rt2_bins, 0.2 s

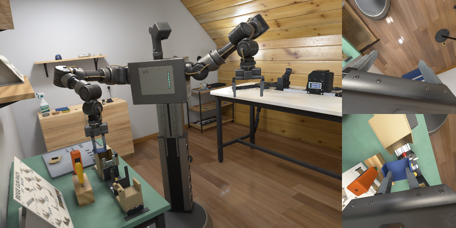R 500 -227 1068, -1 -1 -100, -51 86 0, 36. L 351 515 1281, 0 0 -100, 0 100 0, 110. Base. Camera 1508 444 1527, -93 -25 -27, -24 97 -9

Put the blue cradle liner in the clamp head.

0 128 128 128 128 128 128 154 128 128 128 128 128 128 0 128 128 149
